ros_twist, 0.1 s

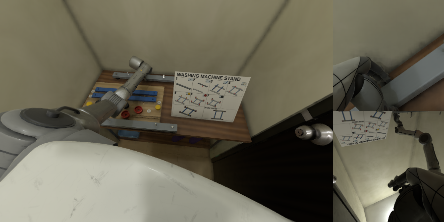R 80 -290 192, 44 -35 82, 52 85 9, 104, tips 9 -10 133, 25 112 135, 7 113 135, -11 113 131. L 755 468 34, -1 1 -100, -96 -28 1, 45, tips 13 -19 134, 25 -80 135, 7 -81 136, -11 -81 132. Base. Camera 116 28 718, 49 20 -85, 38 -93 0

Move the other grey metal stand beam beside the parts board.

right_twist: {linear: {x: 0.000, y: 0.000, z: 0.000}, angular: {x: 0.00, y: 0.00, z: 0.00}}
right_gripper: {position: 0.104}
right_thumb: {thumb_x: 0.000, thumb_y: 0.000, thumb_z: 0.000}
right_index: {index_x: 0.000, index_y: 0.000, index_z: 0.000}
right_middle: {middle_x: 0.000, middle_y: 0.000, middle_z: 0.000}
right_ring: {ring_x: 0.000, ring_y: 0.000, ring_z: 0.000}
left_twist: {linear: {x: -0.006, y: 0.001, z: -0.003}, angular: {x: 0.00, y: 0.00, z: 0.00}}
left_gripper: {position: 0.048}
left_thumb: {thumb_x: -0.002, thumb_y: 0.019, thumb_z: -0.004}
left_index: {index_x: 0.000, index_y: -0.016, index_z: -0.002}
left_middle: {middle_x: 0.000, middle_y: -0.022, middle_z: 0.002}
left_ring: {ring_x: 0.000, ring_y: -0.019, ring_z: -0.005}
cmd_vel: {linear: {x: 0.000, y: 0.000}, angular: {z: 0.00}}
